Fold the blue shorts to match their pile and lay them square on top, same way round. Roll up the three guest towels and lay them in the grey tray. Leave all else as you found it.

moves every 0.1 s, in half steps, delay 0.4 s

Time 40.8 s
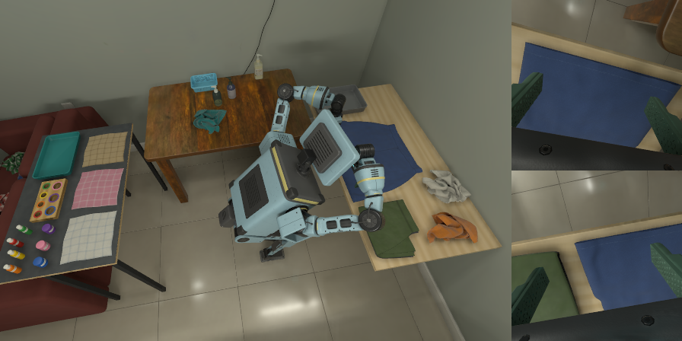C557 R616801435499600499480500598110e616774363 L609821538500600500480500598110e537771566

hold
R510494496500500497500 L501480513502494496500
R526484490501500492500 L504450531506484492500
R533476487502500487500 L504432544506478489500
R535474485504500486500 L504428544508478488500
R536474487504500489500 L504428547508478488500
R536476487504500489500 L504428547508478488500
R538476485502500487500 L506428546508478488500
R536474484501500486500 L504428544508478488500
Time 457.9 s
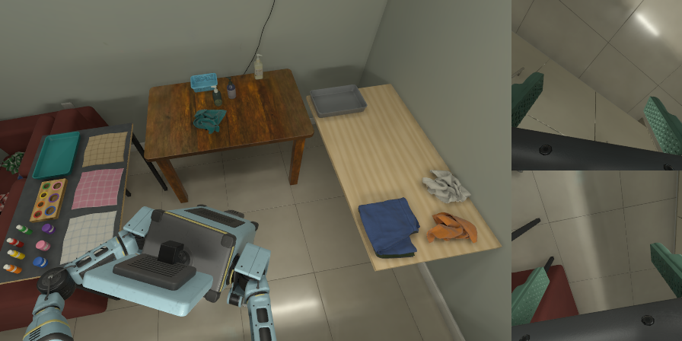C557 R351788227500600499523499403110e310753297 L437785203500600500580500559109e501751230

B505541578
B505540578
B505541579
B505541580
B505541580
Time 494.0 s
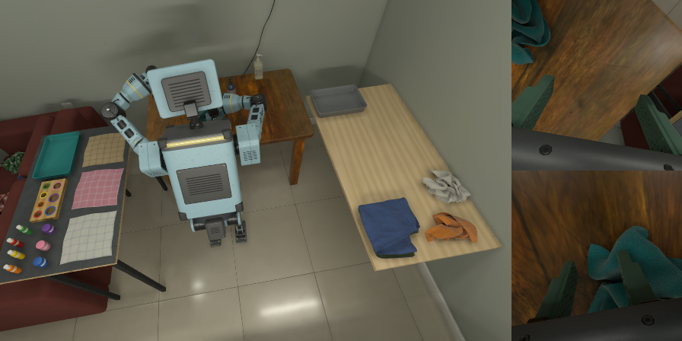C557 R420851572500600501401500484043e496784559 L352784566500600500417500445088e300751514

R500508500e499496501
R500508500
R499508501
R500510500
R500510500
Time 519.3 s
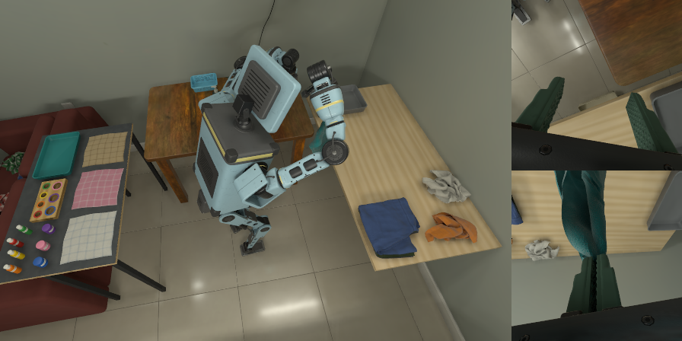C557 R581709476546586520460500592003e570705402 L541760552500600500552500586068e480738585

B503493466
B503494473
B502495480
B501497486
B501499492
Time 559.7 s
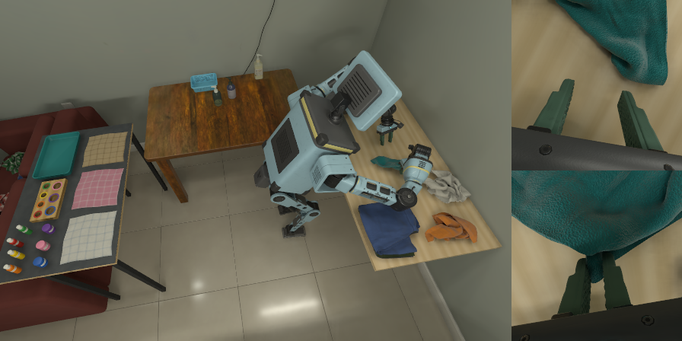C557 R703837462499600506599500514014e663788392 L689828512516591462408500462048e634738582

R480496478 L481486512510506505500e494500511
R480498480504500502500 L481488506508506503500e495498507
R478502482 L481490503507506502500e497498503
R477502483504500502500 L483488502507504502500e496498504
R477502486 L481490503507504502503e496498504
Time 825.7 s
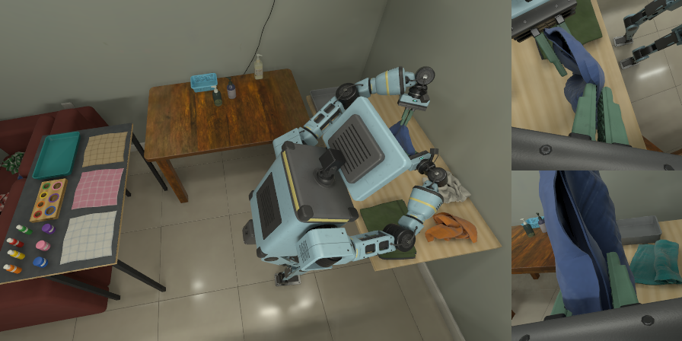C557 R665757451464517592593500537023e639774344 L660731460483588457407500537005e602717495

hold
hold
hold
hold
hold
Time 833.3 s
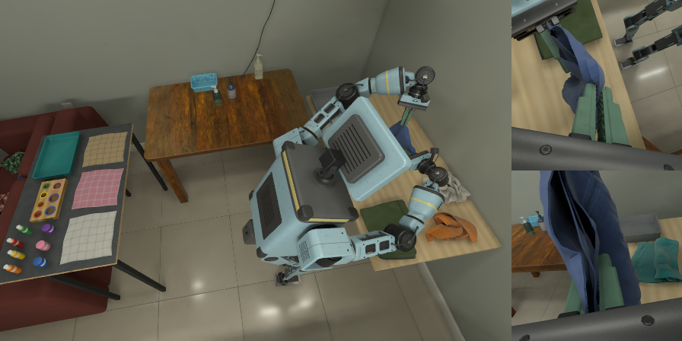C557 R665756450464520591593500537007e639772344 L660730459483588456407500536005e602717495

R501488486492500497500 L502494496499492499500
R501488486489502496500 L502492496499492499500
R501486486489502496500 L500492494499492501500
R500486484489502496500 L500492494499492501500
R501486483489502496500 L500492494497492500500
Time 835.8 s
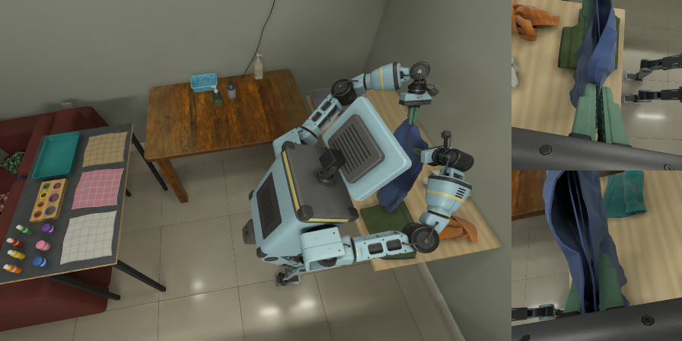C557 R667738430485566573598500520007e641740332 L663721452502583445400500496005e597714498

R499488490493504498500 L500496494499494501500
R499490493494504500500 L500496497500494500500
R499494496 L500496500
hold
hold
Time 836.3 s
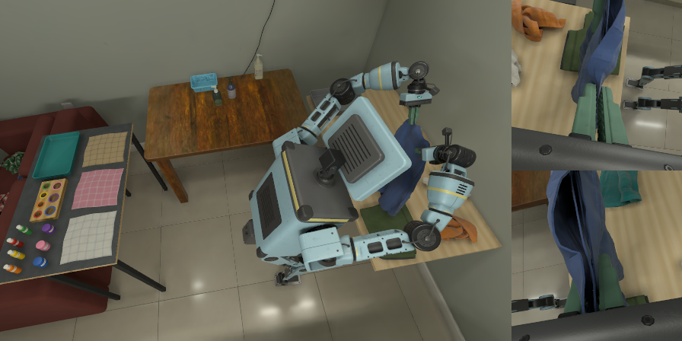C557 R667734427489572568599500516007e640735332 L663719450506582443401500489005e596713499

L500500500
hold
hold
hold
hold
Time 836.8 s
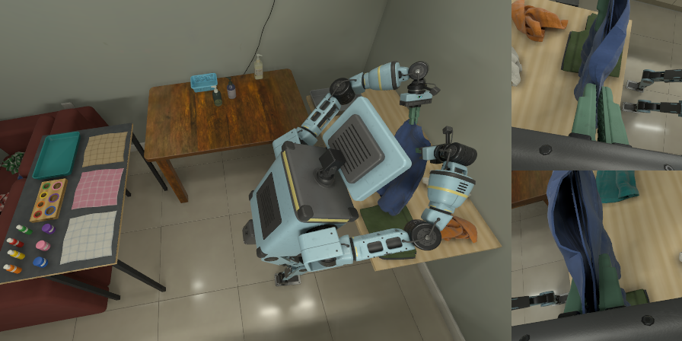C557 R667733426490574566599500514007e640733332 L663719450508582443401500487005e595713499

hold
hold
hold
hold
hold
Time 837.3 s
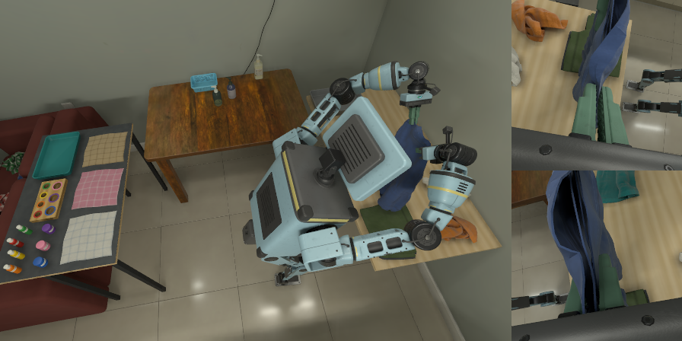C557 R667733426490574566599500514007e640733332 L663719450508582444401500487005e595713499

hold
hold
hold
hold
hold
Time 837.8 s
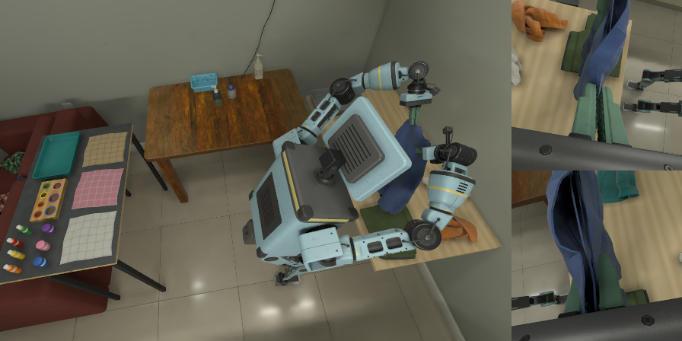C557 R667733426490574566599500514007e640733332 L663719450508582444401500487005e595713499

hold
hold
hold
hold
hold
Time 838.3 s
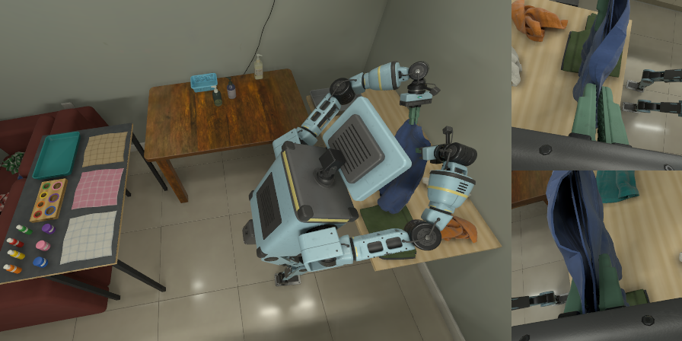C557 R667733426490574566599500514007e640733332 L663719450508582443401500487005e595713499

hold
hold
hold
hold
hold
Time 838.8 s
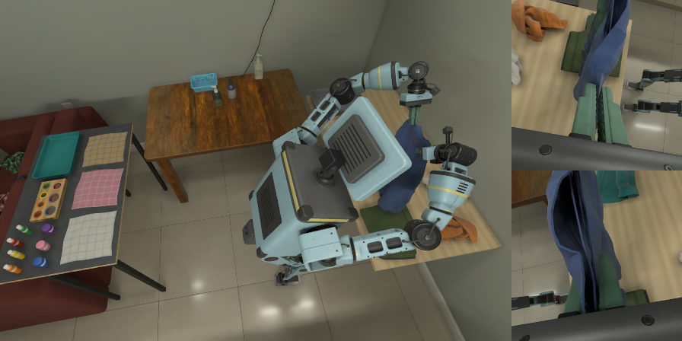C557 R667733426490574566599500514007e640733332 L663719450508582443401500487005e595713499

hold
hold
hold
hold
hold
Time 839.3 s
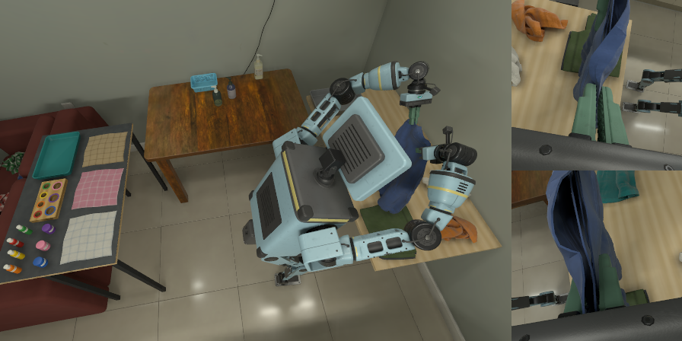C557 R667733426490574566599500514007e640733332 L663719450508582443401500487005e595713499

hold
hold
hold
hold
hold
B500502500
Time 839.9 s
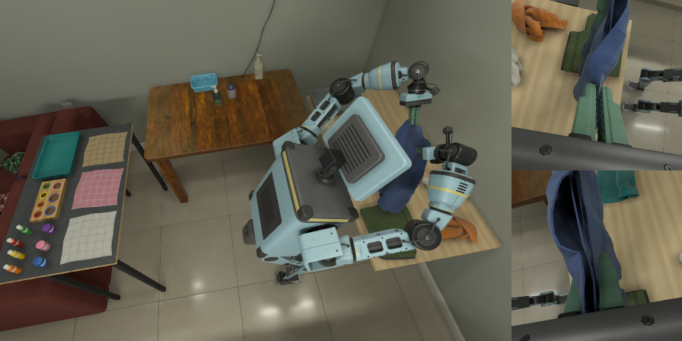C557 R667733426490574566599500514007e640733332 L663719450508582443401500487005e595713499

B500507500
B500512500
R498500504 B500517500
B500522500
B500526500
B499529500
B499532500
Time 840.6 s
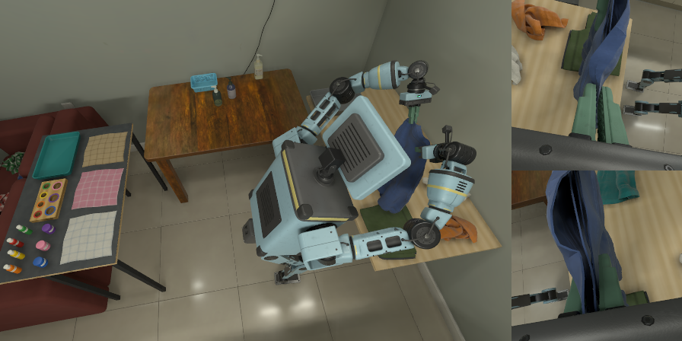C557 R666733429490574567599500514007e639733335 L663719452507582444401500487005e595713502

B500534500
B500535500
B500536500
B500536500
B500535500
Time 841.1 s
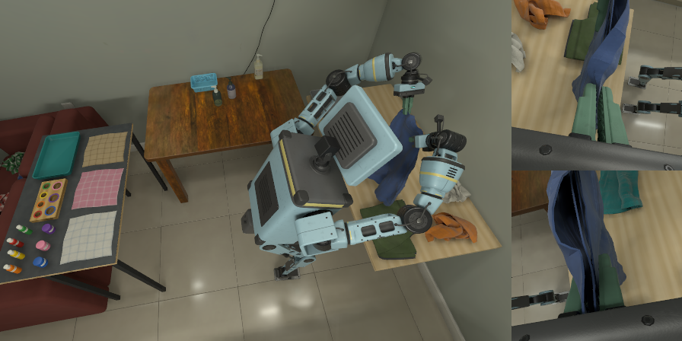C557 R664733443490574566599500514007e637733350 L661719467507582444401500487005e593713516

B499533500
B499531500
B500528500
B500524500
B500520500
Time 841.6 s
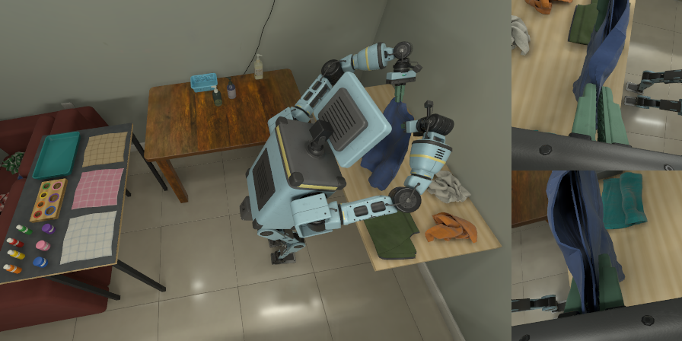C557 R661733463490574566599500514007e634733369 L658719487508582443401500487005e590713536

B500515500
B500511500
B500506500
hold
hold
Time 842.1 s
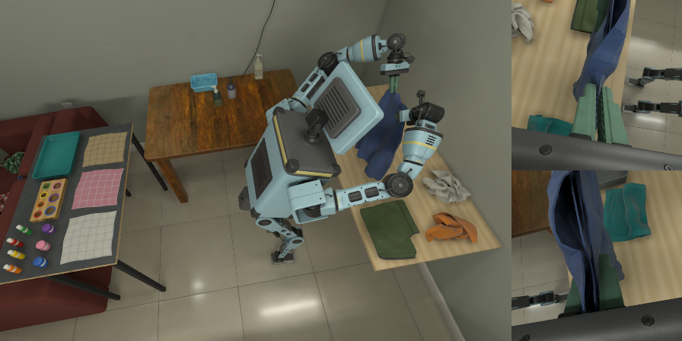C557 R659733478490574566599500514007e632733384 L656719501508582443401500487005e588713550

hold
hold
hold
hold
hold
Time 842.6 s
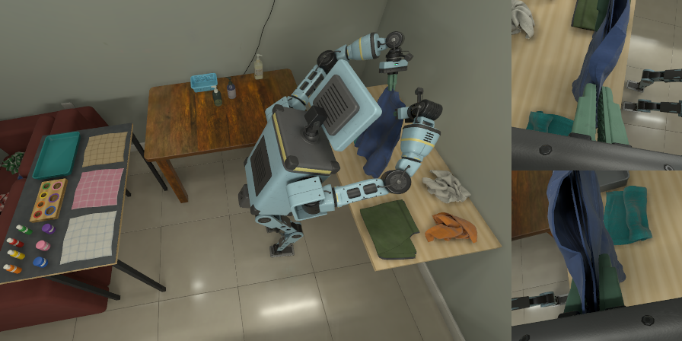C557 R659733481490574566599500514007e632733387 L655719504508582444401500487005e587713553

hold
hold
hold
R500500500
hold
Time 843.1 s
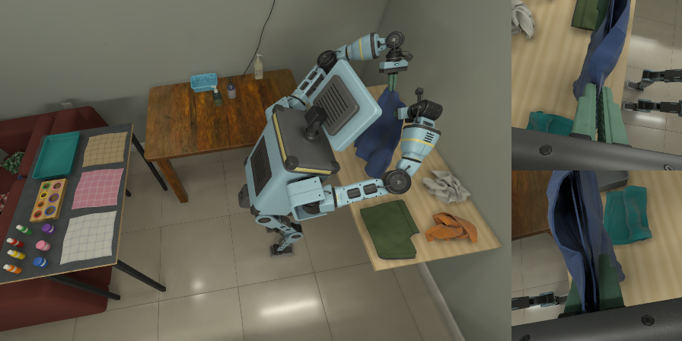C557 R659733481490574566599500514007e632733387 L655719504508582443401500487005e587713553

hold
hold
hold
hold
R493498498 L492498499
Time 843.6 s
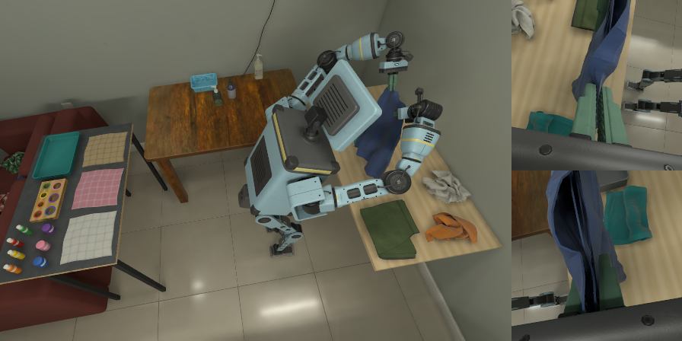C557 R659733481490574566599500514007e632733387 L655719504508582443401500487005e587713553

R483498496 L485498498
R479498494 L479498497
R479500494 L479500497
R478500496 L478500496
R475500496 L476500497
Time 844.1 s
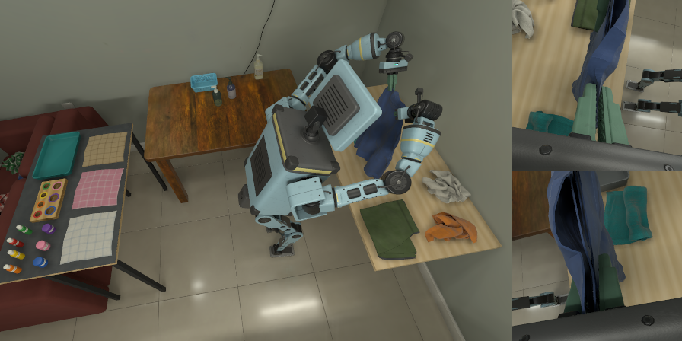C557 R658733481490574566599500514007e632733386 L655719504507582444401500487005e587713554

R475498496 L473500497
R472498495 L470500497
R471498494 L470498497
R471500494500502500500 L470498497
R469500495 L469500495
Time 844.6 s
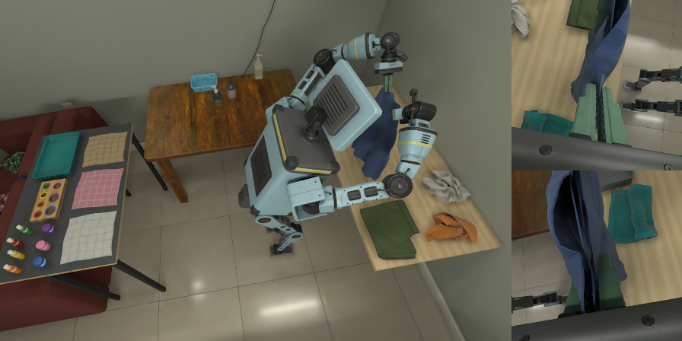C557 R652734480490574566599500514007e632734383 L649719503508582444401500487005e583714558

R469500495 L470502497499500501500
R468500497 L468500497
R468500497 L468500497e476498516
R468500494 L468500497e478498514
R468500494 L468502497e485510516
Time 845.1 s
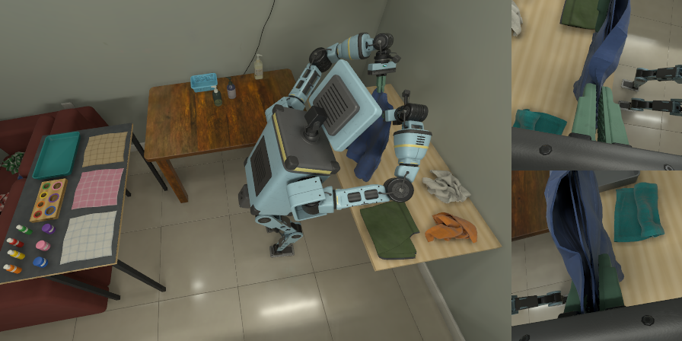C557 R643734478491574566599500513007e632735378 L640719502508582444401500487005e577715564

R469502495 L469502495e492518515
R470500497 L470502497
R470500497 L472502495500500500500
R472502495 L472500495
R473502494 L473500497
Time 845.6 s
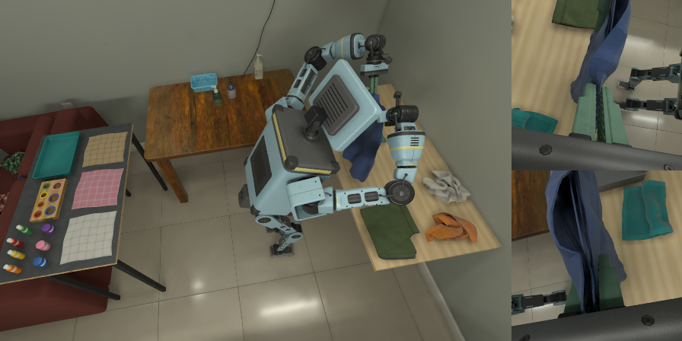C557 R635734477491574566599500513007e632735375 L632719501507582443401500487005e573716567

R475502496 L475502498
R476502497 L476502497
R479502497 L479502497
R482500497 L480502499e498512507
R482500497 L483502499e501514507
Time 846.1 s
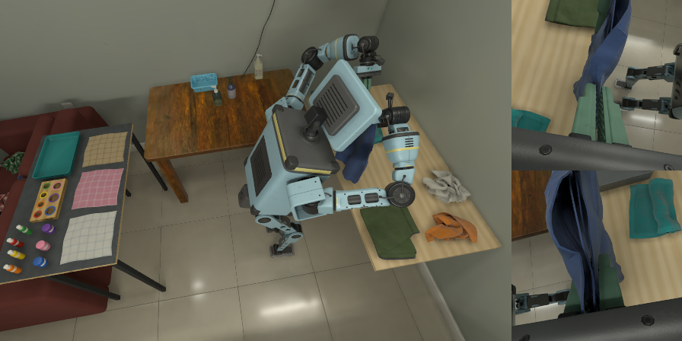C557 R627735476491574566599500513007e632734373 L624720500508582443401500487005e570718571

L489502499e501508504
R497500500
hold
hold
hold
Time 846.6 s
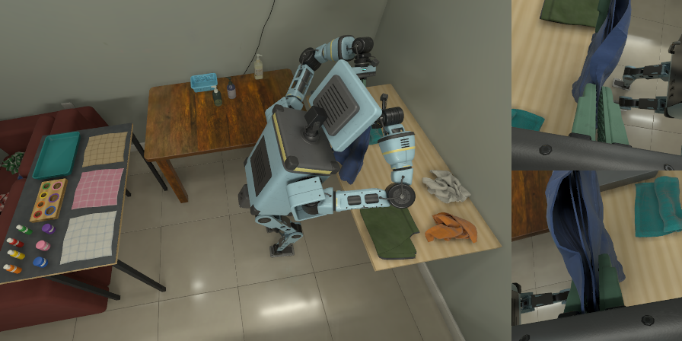C557 R621735475491574566599500513007e632734372 L618721499508582443401500487005e568721573

hold
hold
hold
hold
hold
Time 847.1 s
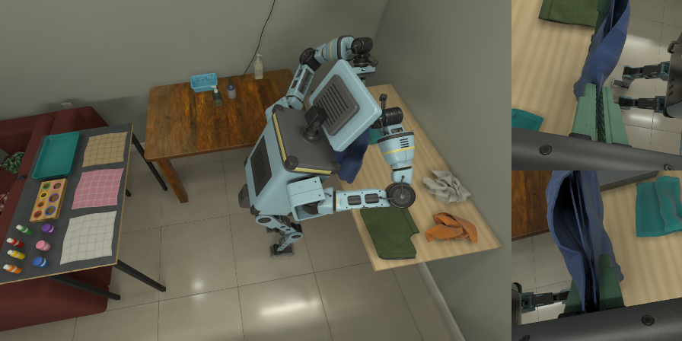C557 R621735475491574566599500513007e632734372 L618721499507582443401500487005e568721573

hold
hold
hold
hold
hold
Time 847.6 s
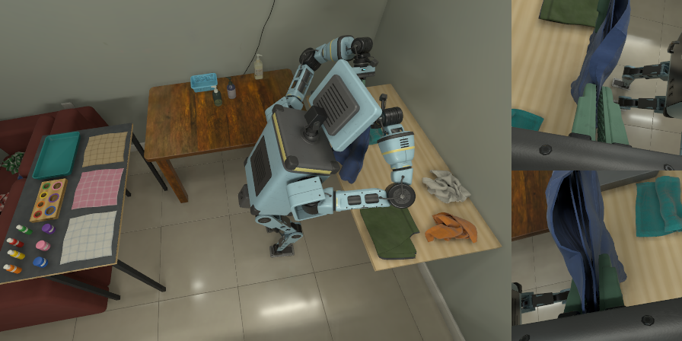C557 R621735475491574566599500513007e632734372 L618721499508582443401500487005e568721573

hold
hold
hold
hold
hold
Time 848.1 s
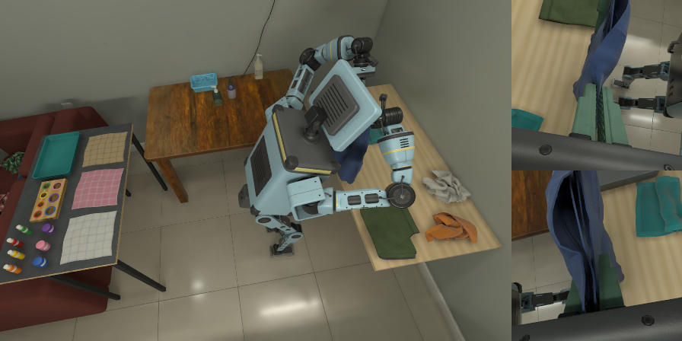C557 R621735475491574566599500513007e632734372 L618721499508582443401500487005e568721573

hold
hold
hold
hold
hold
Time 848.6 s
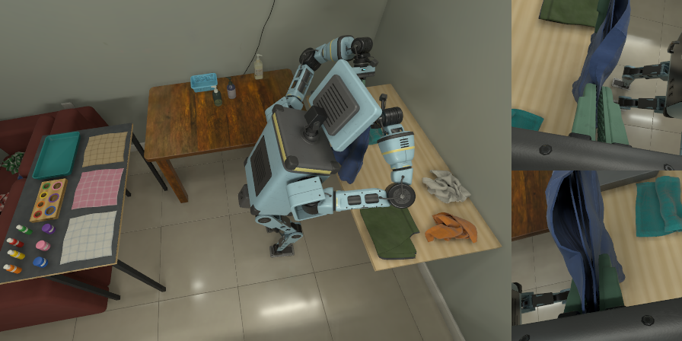C557 R621735475491574566599500513007e632734372 L618721499508582443401500487005e568721573

R489500496 L490500498
R478500496 L478500496
R472498495 L470498497
R469498495 L470498497
R472500495 L472500495
R472500495 L472500495e497510505
